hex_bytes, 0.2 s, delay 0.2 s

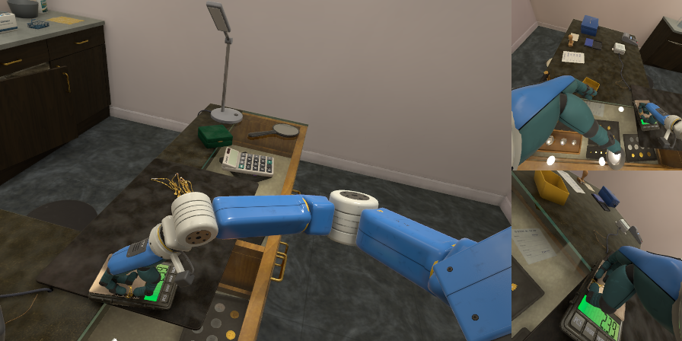R -164 585 432, -4 100 0, -100 -4 -1, 4, tips 17 33 107, 18 61 108, 6 44 75. L -142 334 138, 20 64 74, 90 -42 12, 96, tips 15 12 123, 21 -106 124, 4 -106 125. Camera 611, 7 53 84, 99 -13 0

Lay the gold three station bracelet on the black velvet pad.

7F8812814800800800F48800800800800800800800800800800800800800800800000800800800800800800800800800
